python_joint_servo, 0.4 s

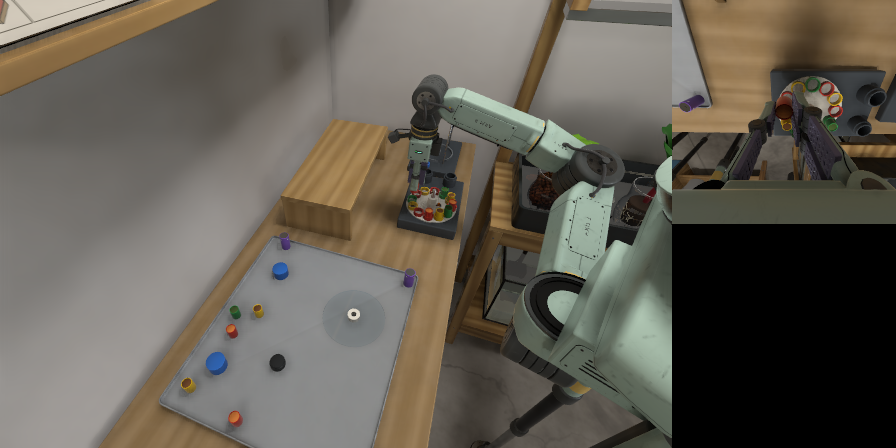R joints 82 108 -75 94 -70 103 -5, 647 -266 165, 0 0 -100, 37 -93 0, 20. Torso joints 619. Base. Camera 295 427 762, 49 -51 -71, -74 -67 -3
arm.servo_j([1.438, 1.881, -1.302, 1.639, -1.230, 1.804, -0.095])
arm.gripper.move(0.020)
torso.move(0.619)
base.move(0.000, 0.000, 0.000)

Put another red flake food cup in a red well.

arm.servo_j([1.477, 1.833, -1.364, 1.421, -1.339, 1.807, -0.381])
arm.gripper.move(0.015)
